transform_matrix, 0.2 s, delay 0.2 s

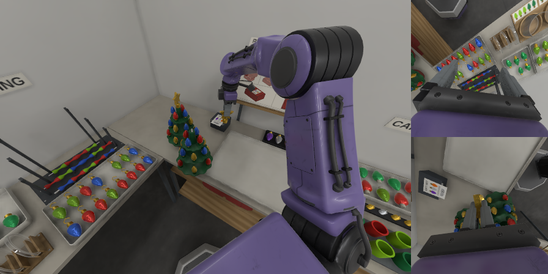R 554 -381 318, 0 0 -100, -91 41 0, 12. L 475 401 424, 0 0 -100, 21 98 0, 94. Base. Head -28 46. Camera 121 -37 711, 61 -33 -72, -47 -88 0
right matrix: -0.410 -0.912 0.002 0.554 -0.912 0.410 -0.003 -0.381 0.002 -0.003 -1.000 0.318; gripper: 0.012
left matrix: -0.978 0.208 -0.004 0.475 0.208 0.978 -0.004 0.401 0.003 -0.005 -1.000 0.424; gripper: 0.094
base: 0.000 0.000 0.000
head: -0.487 0.803

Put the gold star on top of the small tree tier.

right matrix: 0.182 -0.983 0.001 0.552 -0.983 -0.182 -0.001 -0.306 0.001 -0.001 -1.000 0.354; gripper: 0.000
left matrix: -0.978 0.208 -0.003 0.475 0.208 0.978 -0.005 0.401 0.002 -0.005 -1.000 0.424
head: -0.487 0.800
